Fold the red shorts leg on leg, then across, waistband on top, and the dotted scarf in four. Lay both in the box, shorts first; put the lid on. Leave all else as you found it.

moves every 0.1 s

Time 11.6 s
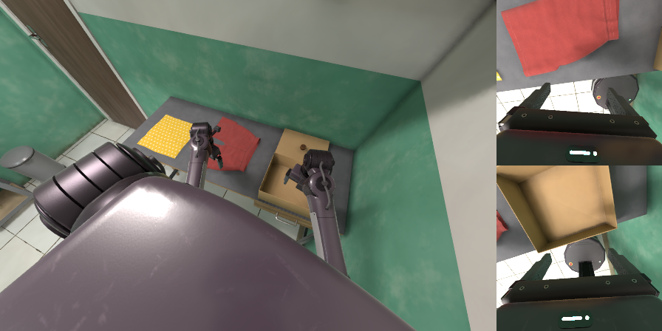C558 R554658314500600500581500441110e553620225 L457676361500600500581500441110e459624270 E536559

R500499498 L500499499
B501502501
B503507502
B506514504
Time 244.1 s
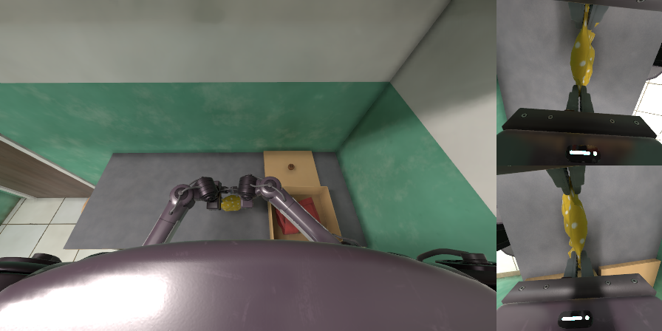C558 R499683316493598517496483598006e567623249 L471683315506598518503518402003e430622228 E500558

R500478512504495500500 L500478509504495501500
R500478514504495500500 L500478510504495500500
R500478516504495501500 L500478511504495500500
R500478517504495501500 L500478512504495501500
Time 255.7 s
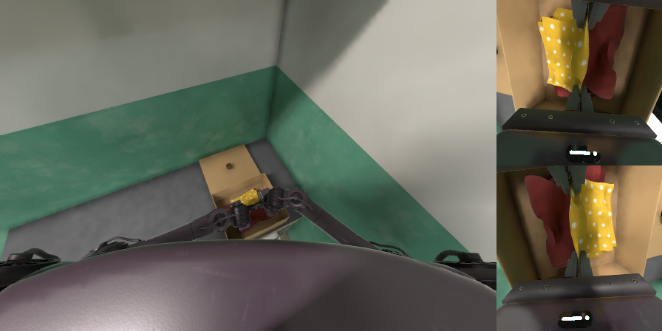C558 R519695313483596522460473588004e590617243 L493695301496596527540527412003e418617249 E500558

R503504491498500499500 L503504491498500500500
R503504491498500499500 L503505491498500500500
R504504492498500499500 L503505492498500499500
R504505492498500499500 L503504492498500499500
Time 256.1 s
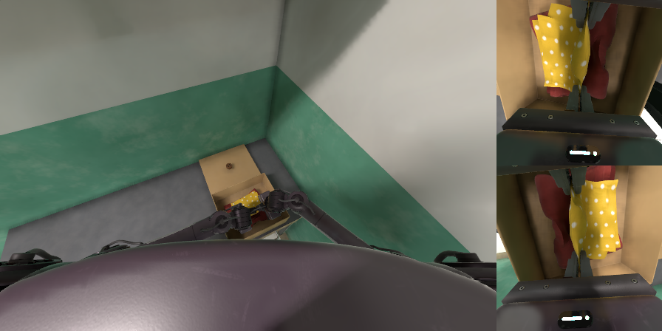C558 R520697310484597519460476588004e589617241 L494698298496597524540523411003e419618247 E500558

R503506493498501499500 L503505492498500499500
R503505493498501499500 L503505492498500499500
R501502495
L500500498
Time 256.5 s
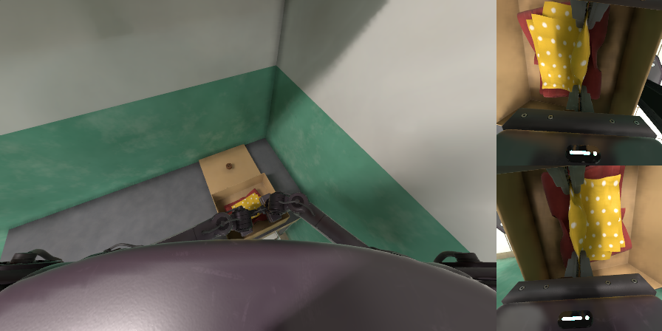C558 R521699307485598516460479589004e589618240 L496699295498598522540521411003e420619245 E500558

R500500499
hold
hold
R500500499499500500510 L500501499500500500510
R500501499 L500502499499500499500
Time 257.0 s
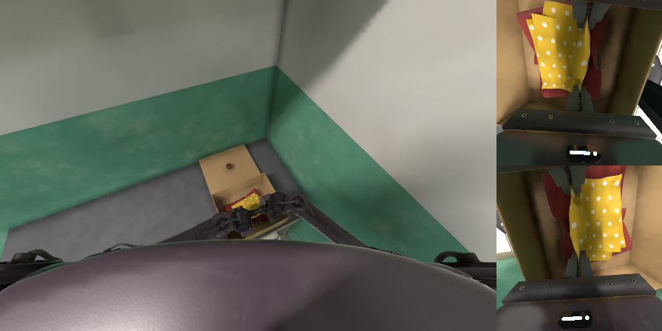C558 R522700307485598516460479589004e589618240 L496700295498598522540521411003e420619245 E500558

R500502499499500499500 L500502499
R500502498499500499509 L500502498499500499517
R500501498499500499500 L500501498498500499500
R500500497498500499500 L501500497
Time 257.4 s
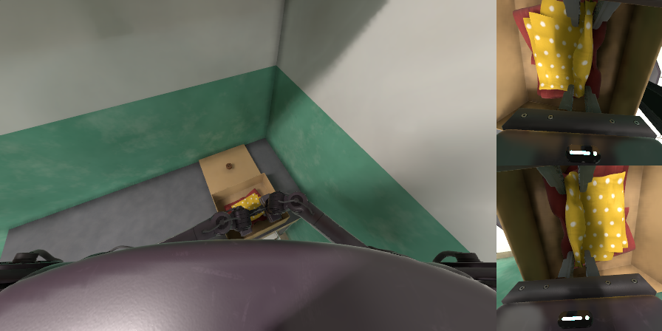C558 R522701307486598514460481590019e588618241 L496701295499598520541518410020e421619243 E500558

R501500495497500499500 L502500495497500499500
R503500491496500498500 L503500492496501498500
R506499488495500498500 L504499488496500498500
R506498486495499498500 L506498486495500498500
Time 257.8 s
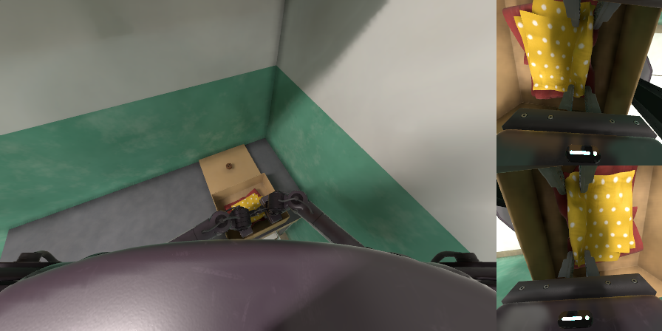C558 R523701303488599508460488591019e586619240 L497701292502599514541512410020e423620239 E500558

R505498487495500498500 L506498487495500498500
R504498490496500498500 L504498490496500498500
R502495495 L502495495
R500490499500500500504 L499491498500500500503
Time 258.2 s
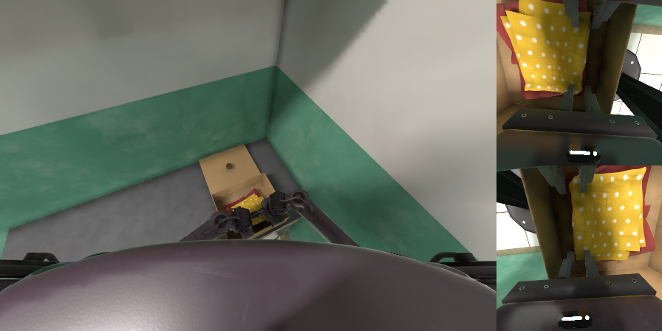C558 R525700300491600503459494591019e584620238 L499700288504600508541506409020e426621235 E500558

R499484501501500500500 L498485500501500501500
R499480501501500500505 L498481500502500501504
R500479501502500501500 L498479500
R501480501502501501500 L497479501502499501504
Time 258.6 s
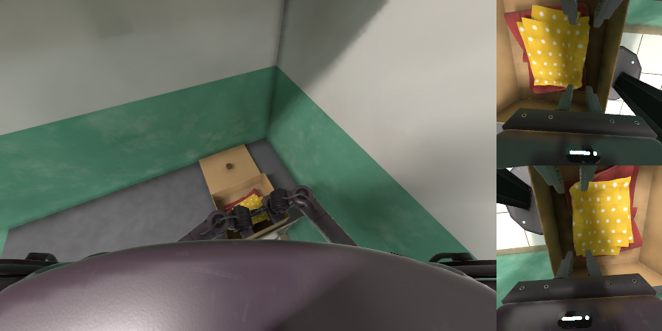C558 R525691300490599505459491591024e582621235 L498692288503599510541508409024e425621232 E500558

R502483500500506501500 L496480503502495501500
R503486499499511501504 L494481504502492501504
R506487498499513501500 L490481507503490500500
R508487497499513502500e474504481 L487481511504489501504
